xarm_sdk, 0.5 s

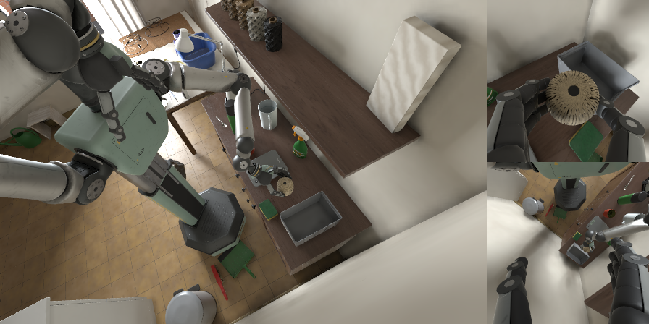R 329 -66 1654, 0 0 -100, 0 100 0, 126, tips 0 -75 145, 23 74 147, 0 74 147, -23 74 147. L 615 102 1030, 76 5 -64, 7 -100 0, 68, tips 0 48 145, 23 -33 146, 0 -37 147, -23 -34 146. Camera 727 -301 1983, -30 42 -85, 93 33 -17
right.set_servo_cartesian([328.9, -66.1, 1654.0, -180.0, -0.1, -180.0])
right.set_gripper_position(850)
right.move_thumb(0.0, -75.3, 145.1)
right.move_index(23.0, 73.6, 146.7)
right.move_middle(0.0, 73.6, 146.7)
right.move_ring(-23.0, 73.6, 146.7)
left.set_servo_cartesian([615.0, 102.3, 1030.2, -179.9, -49.9, 4.0])
left.set_gripper_position(455)
left.move_thumb(0.0, 48.5, 144.9)
left.move_index(23.0, -32.8, 146.1)
left.move_middle(0.0, -36.7, 146.7)
left.move_ring(-23.0, -33.9, 146.3)

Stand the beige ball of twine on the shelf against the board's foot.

right.set_servo_cartesian([329.8, -66.8, 1653.7, -180.0, -0.1, -180.0])
left.set_servo_cartesian([649.7, 49.4, 1137.5, -179.7, -50.0, 5.0])
left.set_gripper_position(354)
left.move_thumb(0.0, 34.6, 144.2)
left.move_index(23.0, -27.3, 145.2)
left.move_middle(0.0, -25.9, 145.4)
left.move_ring(-23.0, -27.1, 145.2)
